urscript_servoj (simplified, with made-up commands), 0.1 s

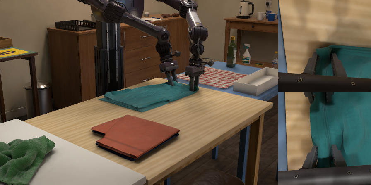R joints 73 -6 -113 72 -54 -33 146, 477 114 18, 42 8 -91, 32 -94 6, 32. L joints 70 16 -93 43 -68 -5 135, 598 156 16, 2 -5 -100, 32 -94 6, 30. Torso joints 777. Base. Camera 2067 -993 582, -83 47 -30, 49 87 -1
right: servoj([1.2736, -0.1126, -1.9749, 1.2523, -0.9419, -0.5754, 2.5438])
right: rq_move(181)
left: servoj([1.2254, 0.2758, -1.6152, 0.7458, -1.1864, -0.0882, 2.3517])
left: rq_move(184)
set_torso([0.777])
set_base([0.000, 0.000, 0.0000])

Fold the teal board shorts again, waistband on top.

right: servoj([1.2719, -0.1001, -1.9786, 1.2610, -0.9265, -0.5727, 2.5381])
right: rq_move(195)
left: servoj([1.2219, 0.2623, -1.6173, 0.7266, -1.1825, -0.0850, 2.3467])
left: rq_move(198)
set_base([0.000, 0.000, 0.0005])
